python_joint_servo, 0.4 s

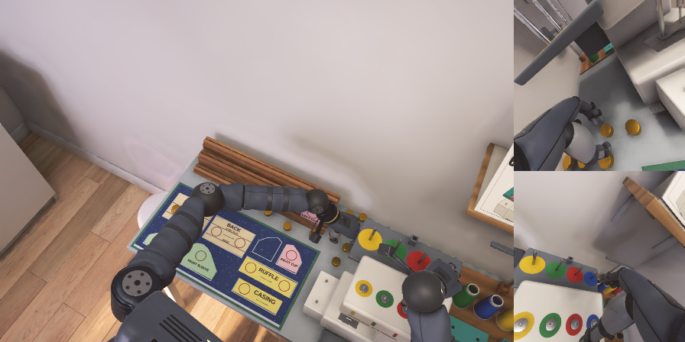R joints 92 34 -62 95 -118 99 -128, 600 -147 1107, 0 0 -100, 100 0 0, 96, tips 15 -12 123, 21 106 124, 4 106 125, -13 107 122, -28 104 102. L joints 72 31 -83 69 90 -45 -22, 660 111 806, 2 -2 -100, -60 80 -3, 36, tips 15 -21 124, 24 -72 125, 6 -72 125, -10 -40 66, -21 -39 59. Torso joints 632. Camera 115 -188 2085, 32 45 -83, 80 -60 -2
right.servo_j([1.603, 0.587, -1.078, 1.659, -2.065, 1.720, -2.235])
right.gripper.move(0.096)
right.move_thumb(0.015, -0.012, 0.123)
right.move_index(0.021, 0.106, 0.124)
right.move_middle(0.004, 0.106, 0.125)
right.move_ring(-0.013, 0.107, 0.122)
right.move_little(-0.028, 0.104, 0.102)
left.servo_j([1.257, 0.547, -1.449, 1.200, 1.572, -0.786, -0.382])
left.gripper.move(0.036)
left.move_thumb(0.015, -0.021, 0.124)
left.move_index(0.024, -0.072, 0.125)
left.move_middle(0.006, -0.072, 0.125)
left.move_ring(-0.010, -0.040, 0.066)
left.move_little(-0.021, -0.039, 0.059)
torso.move(0.632)

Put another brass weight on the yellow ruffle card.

right.servo_j([1.602, 0.588, -1.077, 1.658, -2.064, 1.719, -2.235])
left.servo_j([1.261, 0.501, -1.451, 1.147, 1.556, -0.781, -0.356])
left.move_middle(0.006, -0.073, 0.125)
left.move_little(-0.022, -0.040, 0.059)
